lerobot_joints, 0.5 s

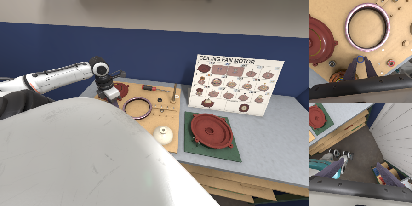R joints 18 132 13 105 -40 106 -159, 272 -379 430, 0 0 -100, 0 -100 0, 128. L joints 114 120 -119 124 76 -90 10, 226 504 54, 0 0 -100, 7 -100 0, 30. Torso joints 358. Base. Head 49 46. Camera 122 61 528, 45 53 -72, 76 -65 0
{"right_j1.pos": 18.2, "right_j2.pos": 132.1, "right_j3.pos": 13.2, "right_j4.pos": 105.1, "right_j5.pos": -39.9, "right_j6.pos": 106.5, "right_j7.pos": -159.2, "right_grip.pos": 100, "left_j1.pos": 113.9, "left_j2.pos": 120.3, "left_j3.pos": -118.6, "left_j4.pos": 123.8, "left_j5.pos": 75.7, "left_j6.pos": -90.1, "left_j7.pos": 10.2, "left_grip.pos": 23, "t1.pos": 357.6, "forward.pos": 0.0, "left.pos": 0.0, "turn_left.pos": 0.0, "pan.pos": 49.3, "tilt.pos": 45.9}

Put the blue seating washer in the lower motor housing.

{"right_j1.pos": 18.1, "right_j2.pos": 132.1, "right_j3.pos": 13.2, "right_j4.pos": 105.0, "right_j5.pos": -39.9, "right_j6.pos": 106.5, "right_j7.pos": -159.3, "right_grip.pos": 100, "left_j1.pos": 116.3, "left_j2.pos": 98.6, "left_j3.pos": -123.7, "left_j4.pos": 128.2, "left_j5.pos": 82.3, "left_j6.pos": -86.3, "left_j7.pos": 34.8, "left_grip.pos": 19, "t1.pos": 357.5, "forward.pos": 0.0, "left.pos": 0.0, "turn_left.pos": 0.0, "pan.pos": 49.1, "tilt.pos": 45.9}
